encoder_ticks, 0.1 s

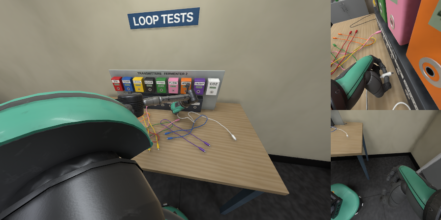R joints -14 48 43 108 84 -95 -4, 343 -434 177, -23 39 -89, 97 17 -17, 12, tips 17 28 106, 18 66 108, 6 43 74, -10 40 66, -21 39 60. L joints 54 54 -61 72 37 -94 161, 519 514 37, 39 20 -90, 69 -71 14, 1, tips 19 -35 106, 19 -56 108, 7 -45 63, -10 -43 56, -22 -42 51. Torso joints 293. Base. Head 52 37. Camera 88 68 559, 45 63 -64, 78 -62 -6
1892,2595,2532,3280,3002,970,1999,12,17,28,106,18,66,108,6,43,74,-10,40,66,-21,39,60,2664,2659,1349,2862,2469,981,3875,1,19,-35,106,19,-56,108,7,-45,63,-10,-43,56,-22,-42,51,293,0,0,2048,2635,2468

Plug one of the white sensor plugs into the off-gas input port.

1892,2595,2531,3280,3002,970,1999,12,17,28,106,17,66,108,6,43,74,-10,40,66,-20,39,60,2664,2659,1349,2863,2468,980,3876,0,20,-43,102,20,-48,104,7,-45,63,-10,-43,56,-21,-42,51,293,0,0,2048,2635,2468
